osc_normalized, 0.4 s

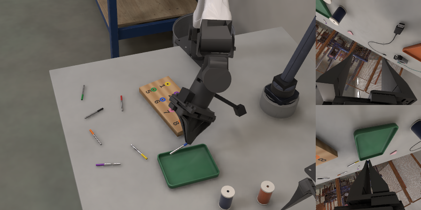R 316 25 61, 62 17 -77, -1 98 21, 4. L 290 344 118, 75 -29 -60, 12 94 -31, 75. Camera 742 560 858, -37 -60 -71, -86 51 2

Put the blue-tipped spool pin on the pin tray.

[0.033, 0.130, -0.059, -0.349, -0.088, 0.195, 1.00, 0.000, 0.000, 0.000, 0.000, 0.000, 0.000, -1.00]
